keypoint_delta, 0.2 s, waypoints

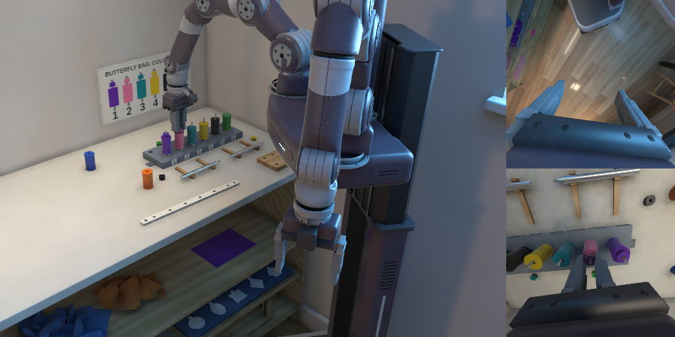R -222 795 1716, -1 100 0, -63 0 -77, 20. L 124 665 824, 0 100 1, 95 0 -31, 94. Base. Camera 1704, 2 48 88, 100 -4 0

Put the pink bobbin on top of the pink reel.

R500504499495501495505501507 L500500500500500500500500500 B500500500
